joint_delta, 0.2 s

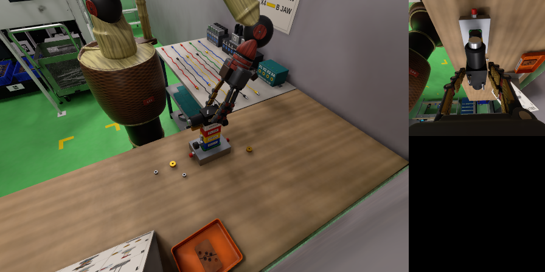R joints -17 24 38 74 -28 64 140, 595 55 221, -13 -48 -87, 96 -28 0, 61. Torso joints 330. Base. Camera 937 -314 650, -48 46 -74, 69 72 0

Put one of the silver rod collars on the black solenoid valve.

R490499489493508520497500
